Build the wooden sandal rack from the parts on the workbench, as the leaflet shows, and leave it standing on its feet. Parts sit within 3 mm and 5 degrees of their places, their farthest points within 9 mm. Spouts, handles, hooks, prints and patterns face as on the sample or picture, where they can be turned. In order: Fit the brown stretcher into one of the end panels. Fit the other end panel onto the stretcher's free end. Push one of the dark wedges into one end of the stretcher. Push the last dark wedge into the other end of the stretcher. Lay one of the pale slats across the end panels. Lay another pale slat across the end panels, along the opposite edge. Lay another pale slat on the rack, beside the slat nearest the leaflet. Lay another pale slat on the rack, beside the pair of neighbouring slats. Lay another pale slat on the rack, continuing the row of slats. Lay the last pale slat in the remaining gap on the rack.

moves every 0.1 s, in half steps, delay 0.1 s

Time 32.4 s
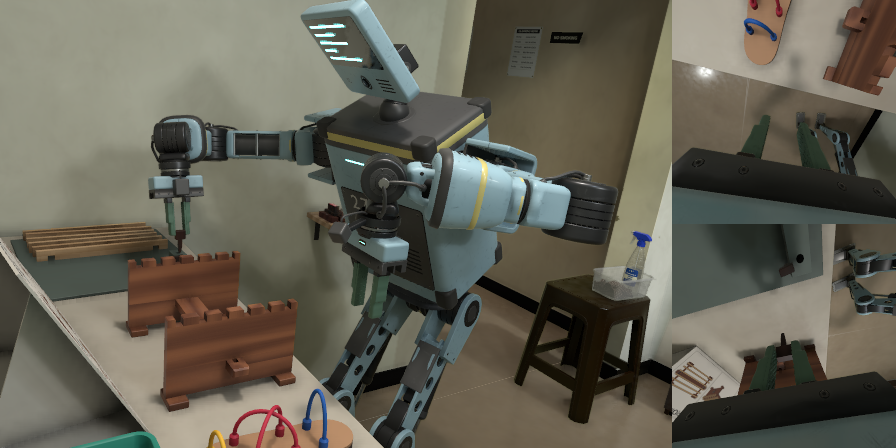C516 R422602555515596477585499553021e420562643 L521594462500600500448500586039e598544462

R529506393497504501500e508500396
R527514410
R518526438
R510534468
R504524489
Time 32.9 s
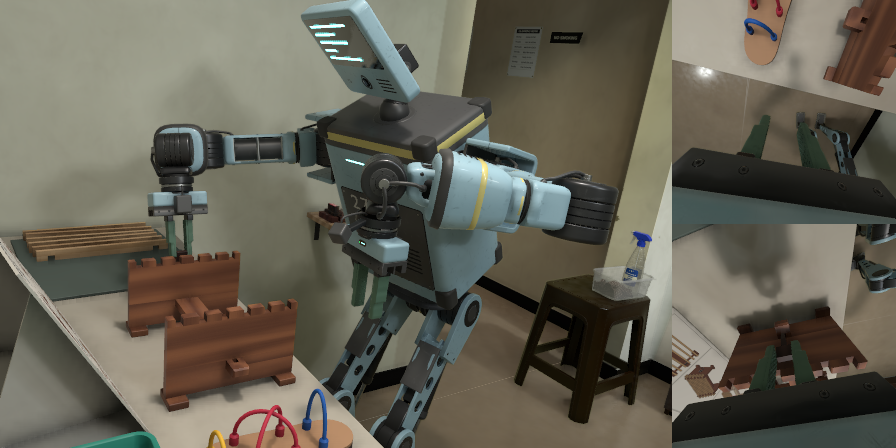C516 R429605528514596476586500551021e422563618 L521595462500600501448499586039e599544462

hold
hold
hold
hold
R505502493
R510506487
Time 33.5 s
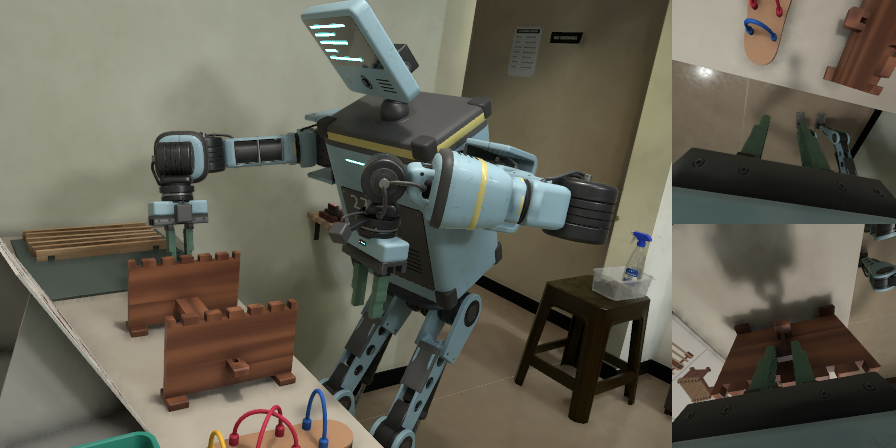C516 R430608527514596476586500551021e422565617 L521594462500600501448499586039e599544462

R511506483500502500500
R510506485
hold
R503502499
R502506501
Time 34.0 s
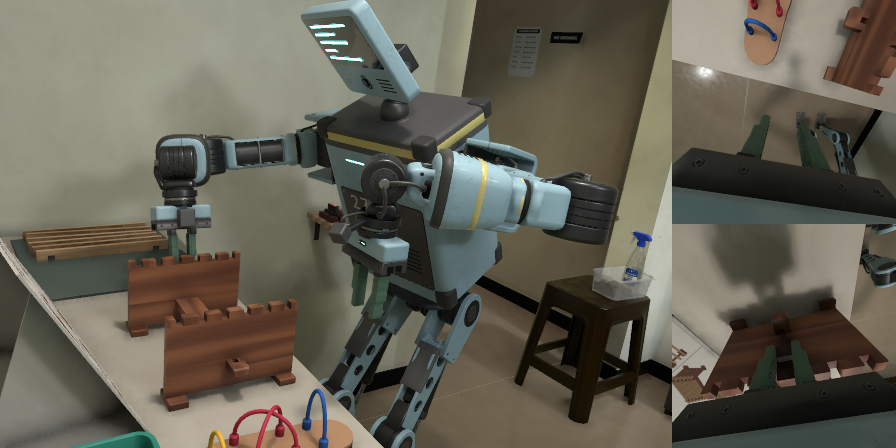C516 R432609524514596476587500550021e423566614 L521595462500600501448499586039e599544462

R500514500
R500518500
R500518500
R500516500
R500518500
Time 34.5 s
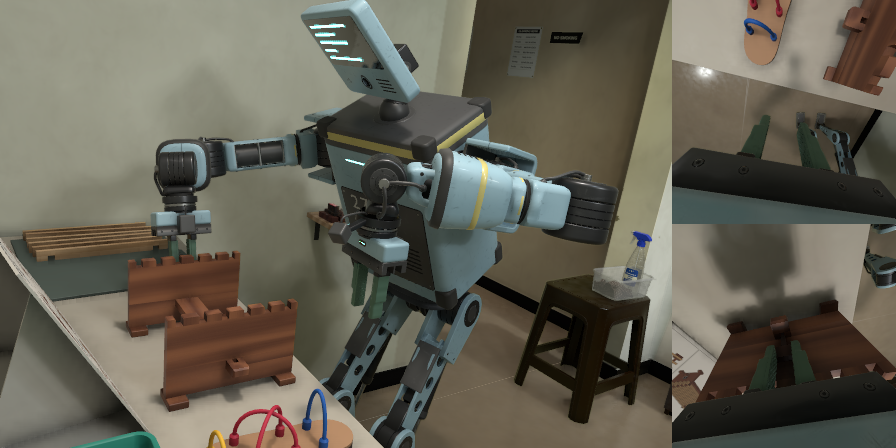C516 R432612524514596475587500550021e424567614 L521594462500600501448499586039e599544462

R500520500
R499522502
R499522502
R501522503
R501522503
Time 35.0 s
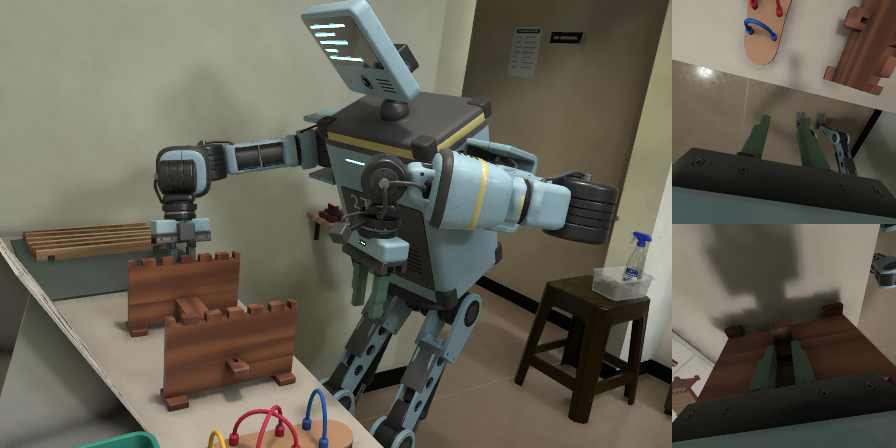C516 R432617523514596475587500550021e424570614 L521595462500600501448499586039e599544462

R499520502e501502498
R500514500
hold
R501506503
hold
hold
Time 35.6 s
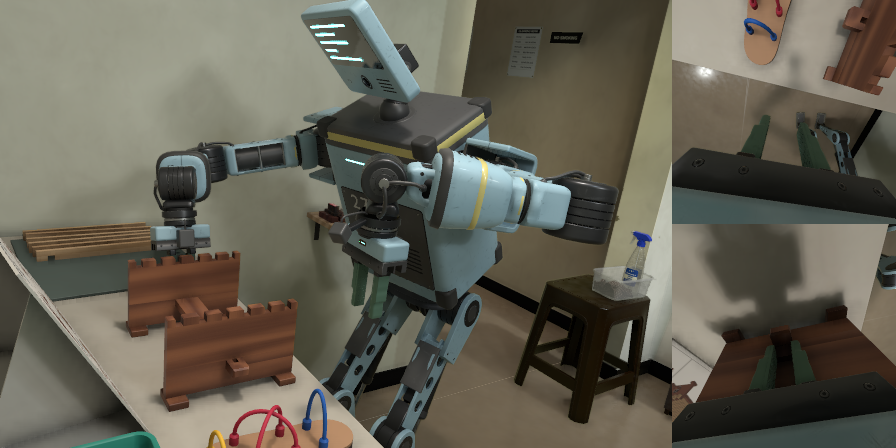C516 R432620523514596475587501550021e424570614 L521594462500600501448499586039e599544462

R501508503
R501510503
R501512503
hold
hold
R500506500
R500500500500500500515
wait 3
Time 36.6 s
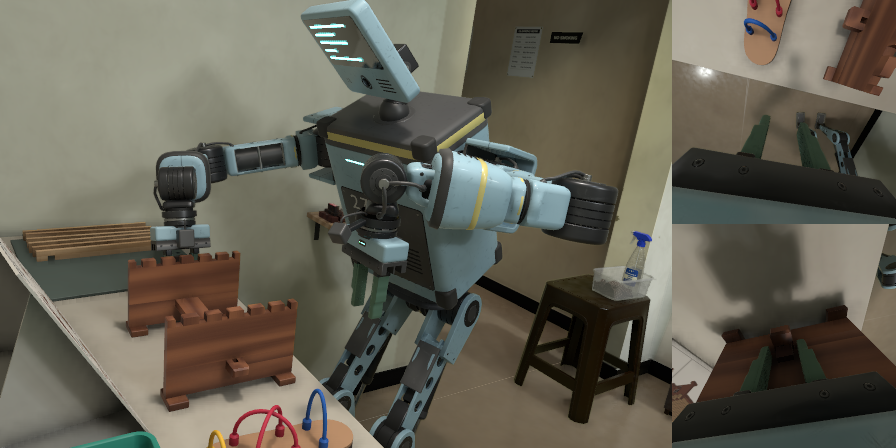C516 R432620523514596475587501550036e424570614 L521594462500600501448499586039e599544462

R499496502
R497482507
R492466521500498500496
R484464547500496500500
R475472574502494501500
R470484593503490499500e486488587
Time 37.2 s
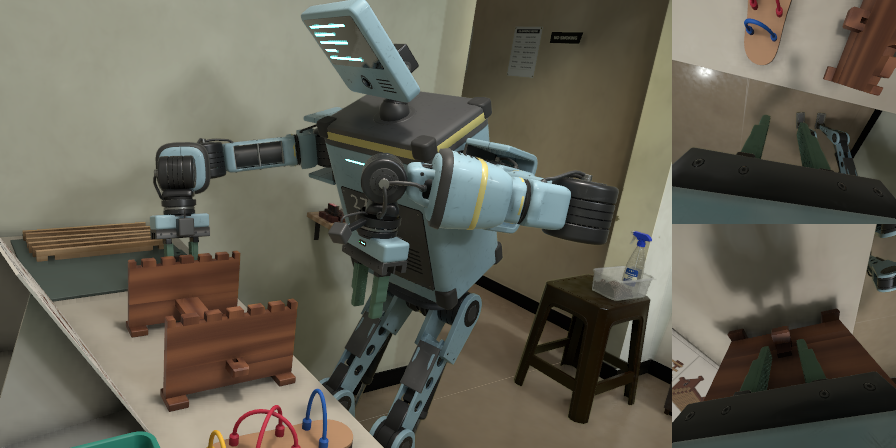C516 R430614529514596475586501551036e422568619 L521594462500600501448499586039e599544462

R470496604501488498500e490490597
R471500609501488498500e495492601
R471500607503488499500e503492598
R471498609503488499500
R470500604503488499500
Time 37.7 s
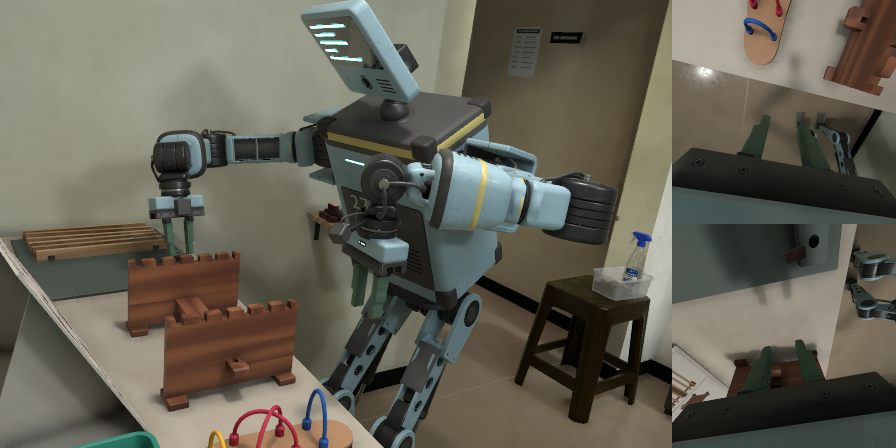C516 R422612557517596477580500560032e420566646 L521595462500600501448499586039e599544462

R473510592503490499500
R479518576501492498500
R486528548
R494532521501498498500
R498522506
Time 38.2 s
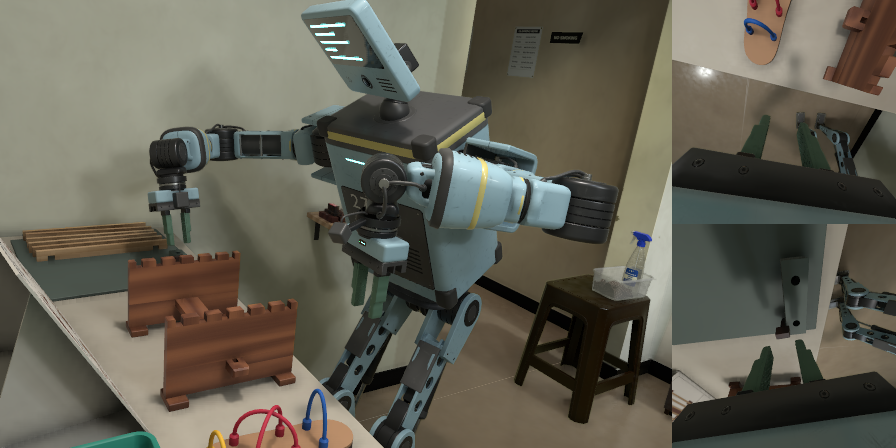C516 R416615579519596479575499566032e425564665 L521594462500600501448499586039e599544462

hold
hold
hold
R501514498502500501506
R501528498
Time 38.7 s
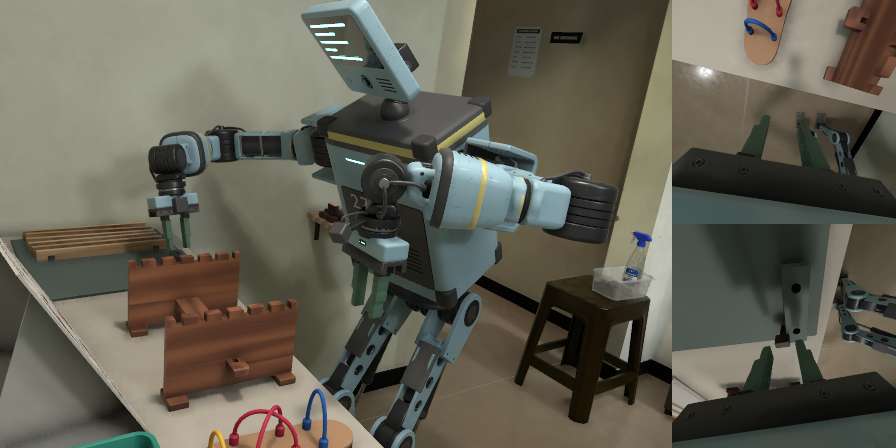C516 R415618580519596480575499566032e425565666 L521594462500600500448499586039e599544462

R499534497500498500500
R499530497500498500500
R501518498
hold
hold
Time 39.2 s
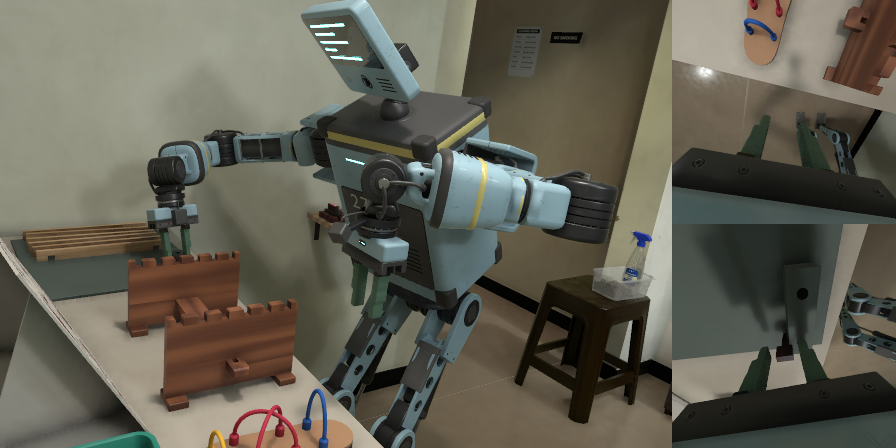C516 R415625580520596481574498567038e425568664 L521594462500600501448499586039e599544462

hold
R500500500500500500462
hold
hold
hold
hold
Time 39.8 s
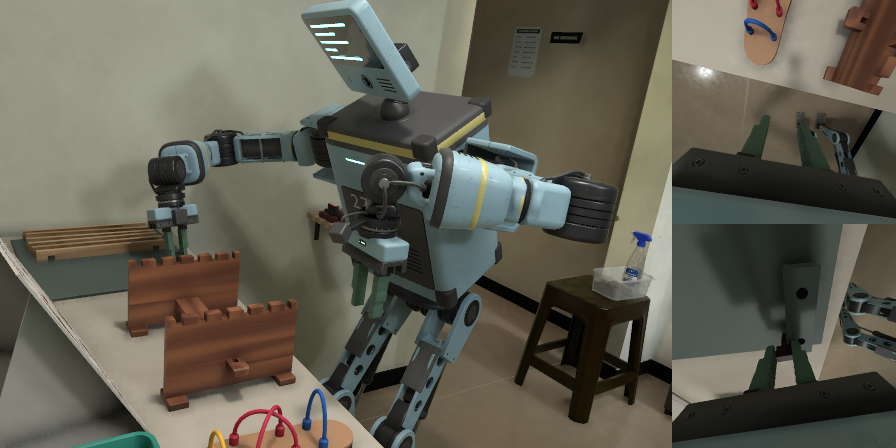C516 R415625580520596481574498567022e425568664 L521594462500600501448499586039e599544462

hold
R500490500
R500470500
R500450500
R501440498502498501500e494476498
R510436487502484501500
R527438470500462500500
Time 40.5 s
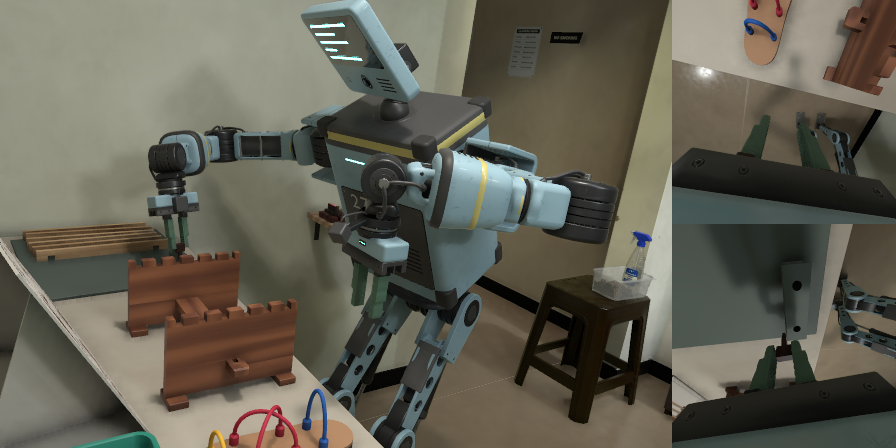C516 R415615579519596481574498568022e424564664 L521595462500600501448499586039e599544462

R539440455500444500500
R546444449500436500500
R546446447500434500500
R546448449500432500500
R546448449500432500500e494476410
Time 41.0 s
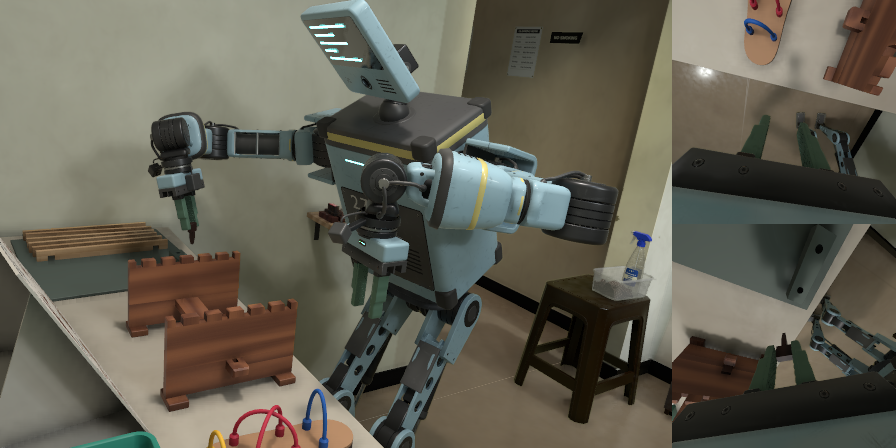C516 R426599568526596493531499595022e420561647 L521594462500600500448499586039e598544462

R544448448500434500500e499460414
R543450450500438500500e504444418
R539456455501442498500e509438426
R531464465501454498500e512446442
R521472474500466500500e512456459
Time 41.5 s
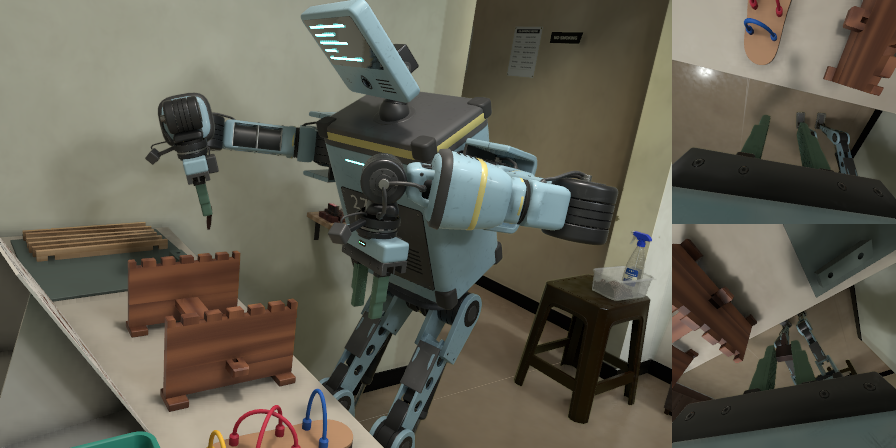C516 R438585554526596509470499596022e420549624 L521595462500600501448499586039e598544462

R512484485498480499500e508466480
R505492493498492499500e504486491
Re501498498
hold
hold
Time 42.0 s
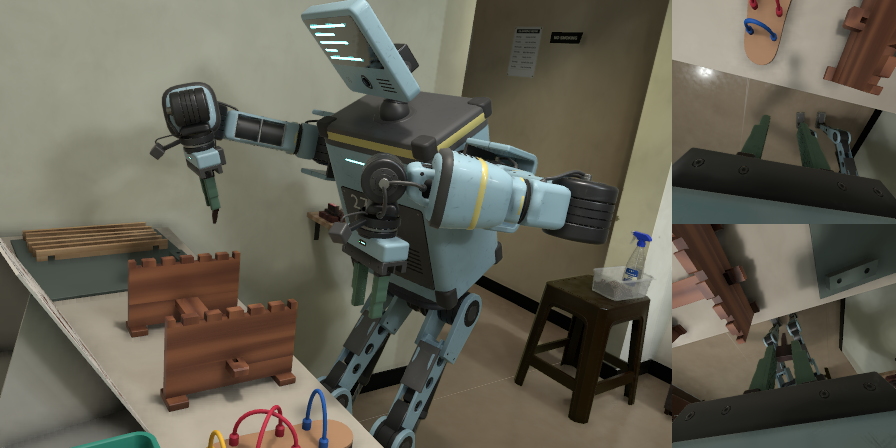C516 R441581550524596513454499589022e422542618 L521594462500600501448499586039e599544462

B502501504
B509504517
B519508534
B528512549
R499504493 B535515559
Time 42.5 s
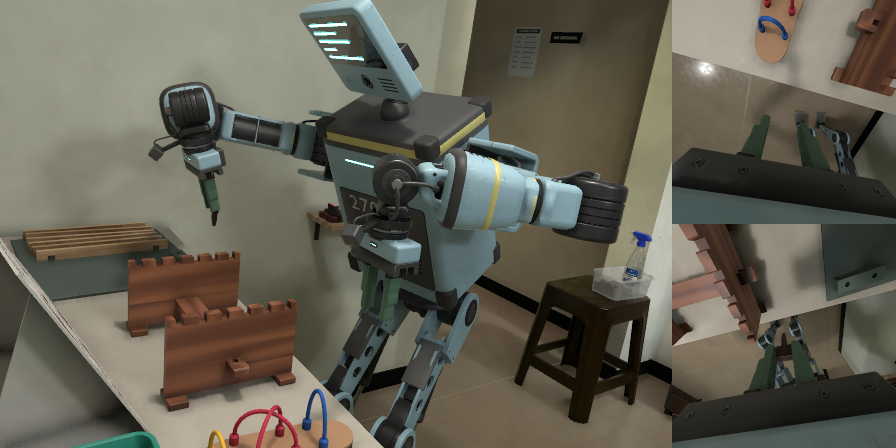C516 R442581541523596514450500587022e420542608 L527594457500600500444500583039e604544461

B537517564
B536517563
B531514556
B525511545
B516507530
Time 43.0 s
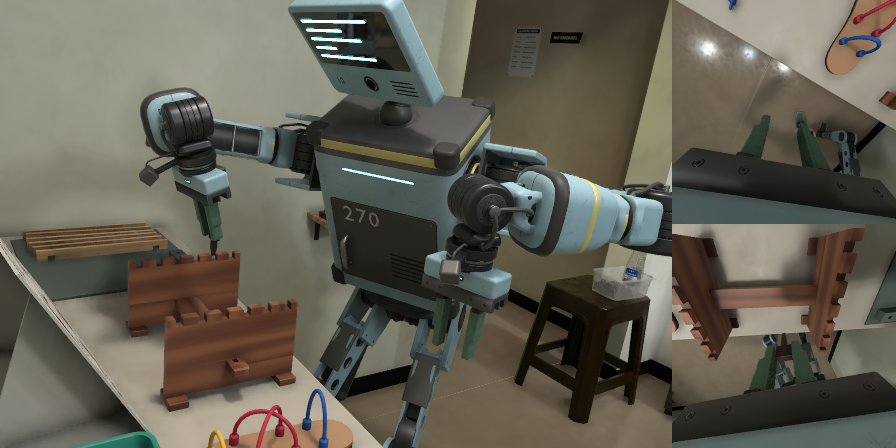C516 R452581496520596520432499573022e415542557 L553595433499600501427499568039e628544456

hold
hold
hold
hold
hold
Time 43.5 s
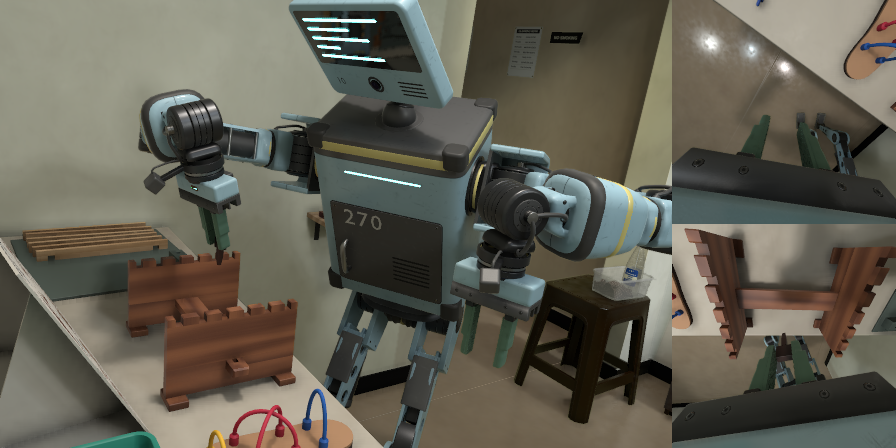C516 R456581488519596520428500569022e415542546 L560594430499600500423499564039e633544456

hold
hold
hold
R510500482494488500500
R521502460488476498500
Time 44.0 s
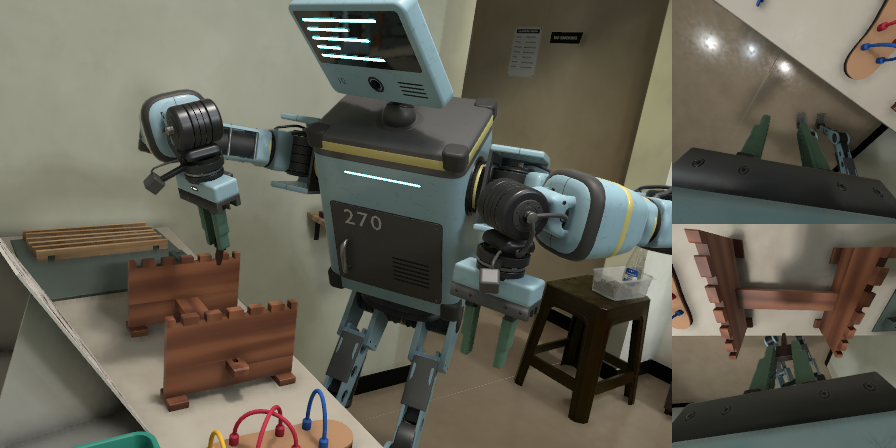C516 R456581487519596520428500569022e415542546 L560594430500600500423499564039e633544456

R537502437484460497500
R546502421481446497500
R552502411483438499500
R551504409487434502500e580490424
R546514418493430505500e588490428
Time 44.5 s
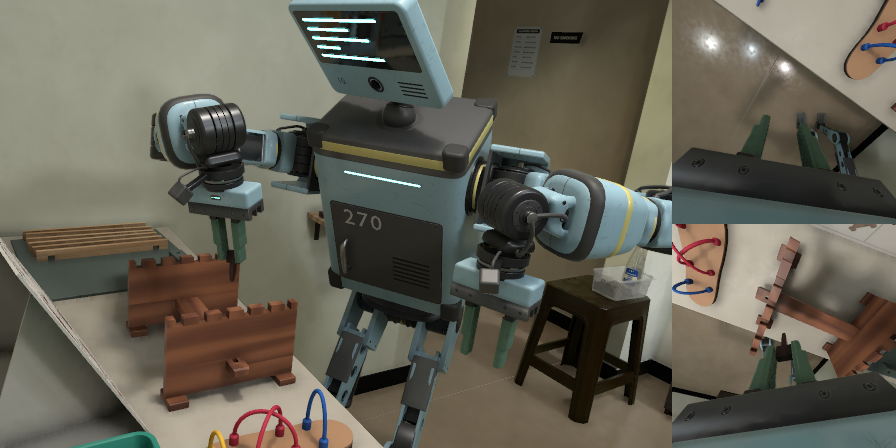C516 R466581469514598513406509534022e427543531 L560594430500600500423499564039e633544456

R536530436499430507500
R521558460506432508500
R506578481512436508500
R497584497512444508500
R493578505510458506500
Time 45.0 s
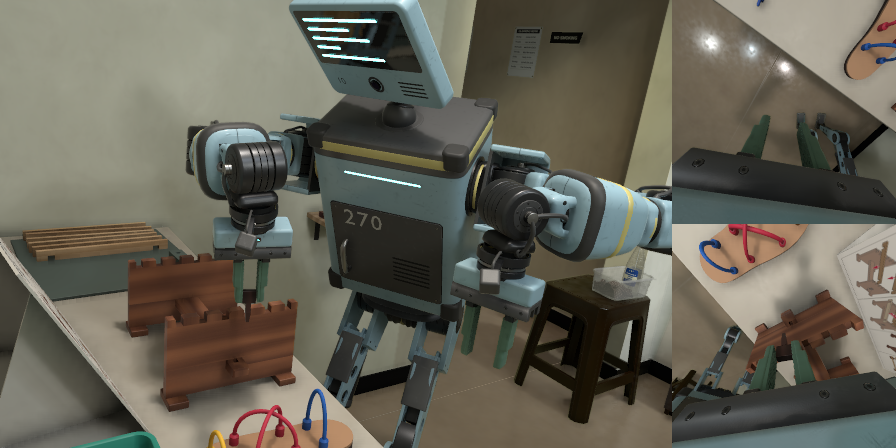C516 R474594455498598520405505470022e448546516 L560595430500600500423499564039e633544456

R494564508506474505500e503526500
R495548506502490501500e496516502
R496526505500498500500
hold
hold
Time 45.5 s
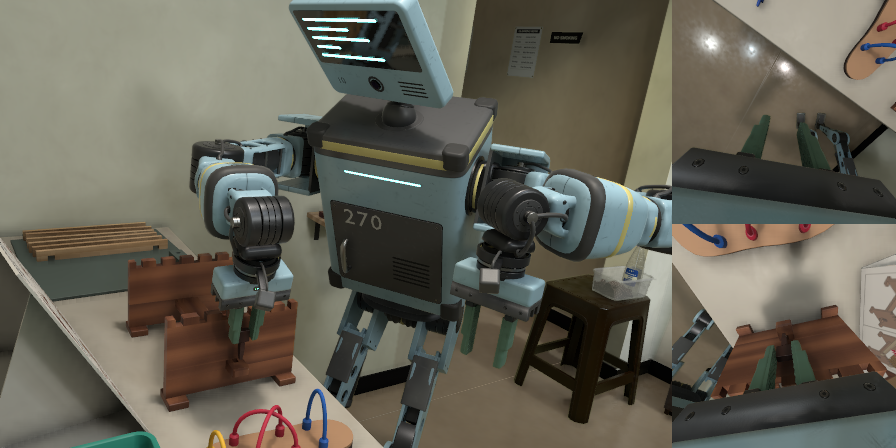C516 R473609456490597524413503450022e449553515 L560594430500600500423499564039e633544456

hold
hold
R495500506500498500500
R491502513500498497500
R489504517
R490504515
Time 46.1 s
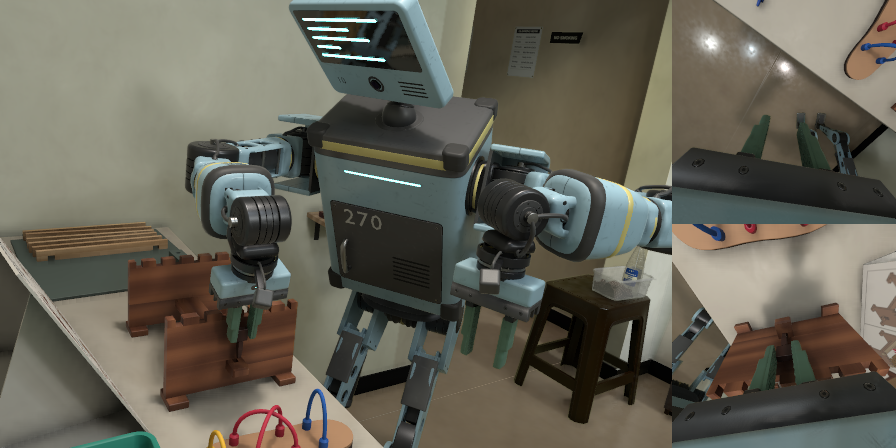C516 R472609458491597523414504450022e447553516 L560595430500600500423499564039e633544456

R495502509500498500500
hold
R500508500
R500516500
R500520500
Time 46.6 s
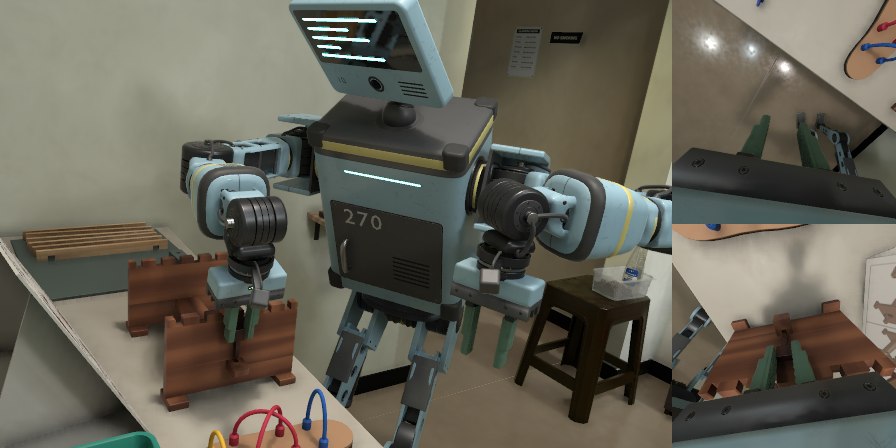C516 R471611460491597523414504449022e444554517 L560594430500600500423499564039e633544456

R500520500
R500520500
R500524500
R500526500501500498500
R500528500
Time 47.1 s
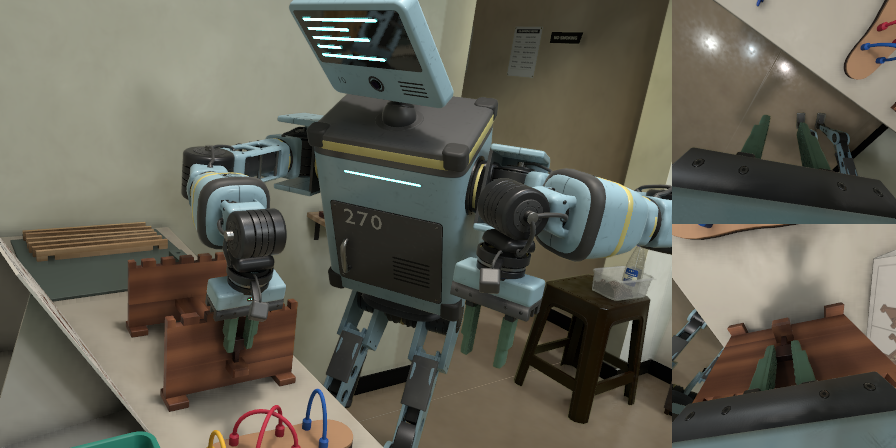C516 R471615460491597524414504449022e444556517 L560594430500600500423499564039e633544456

R500528500
R500526500
R500520500
hold
hold
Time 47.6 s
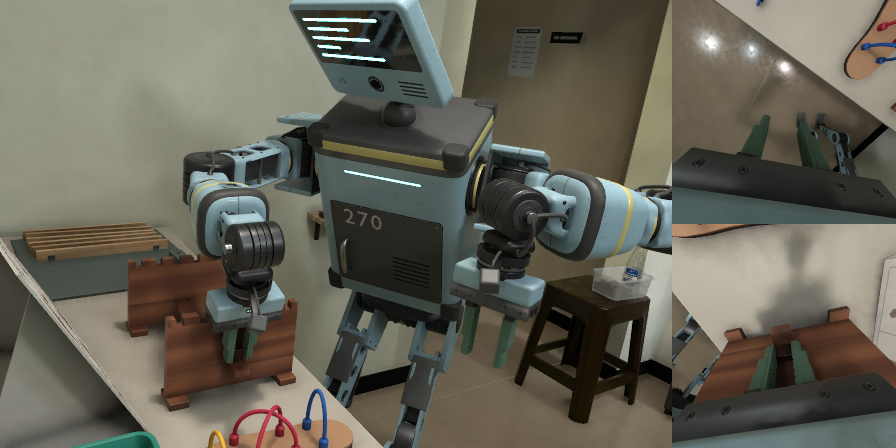C516 R471619460491597524414505449022e445559517 L560594430500600500423499564039e633544456

hold
R500510500
R500512500
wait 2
R500506500
R501500498500500500515
hold
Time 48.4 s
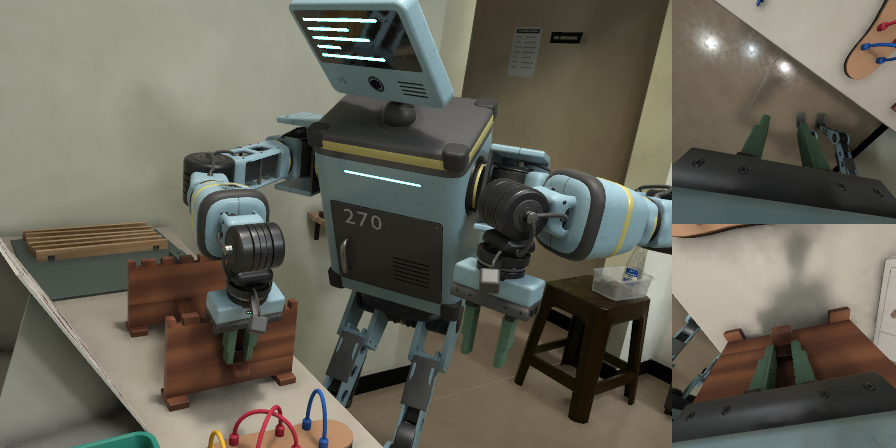C516 R471620460491597524414505449022e445559517 L560594430500600500423499564039e633544456

hold
hold
R500494500
R501476496
R505450491500500500491
